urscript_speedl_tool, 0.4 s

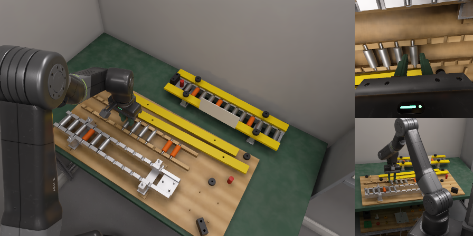R -134 860 540, 0 100 0, -85 0 52, 26. Base. Camera 905, 5 84 54, 100 -6 0

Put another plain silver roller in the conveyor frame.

speedl(in_tool([0.001, 0.001, 0.030, 0.00, 0.00, 0.00]), a=5)
rq_move(194)
set_base([0.000, 0.000, 0.000])
